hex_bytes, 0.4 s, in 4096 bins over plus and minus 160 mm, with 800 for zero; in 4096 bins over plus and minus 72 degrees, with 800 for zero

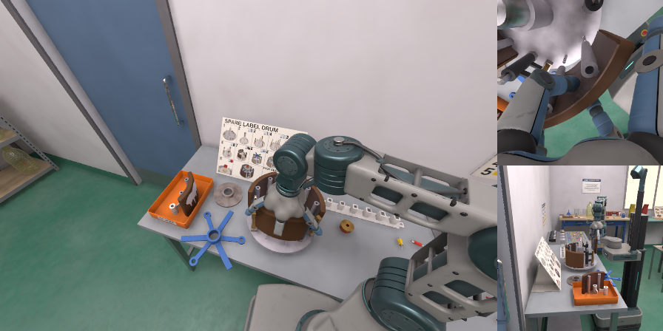R 94 499 261, 0 100 0, -31 0 -95, 10, tips 0 -13 156, 109 0 150, 0 16 156, -99 0 155. Base. Camera 740, 0 71 70, 100 0 0

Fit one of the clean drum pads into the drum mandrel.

801807903800800800FFF800800800800800800800800800800800800800800800
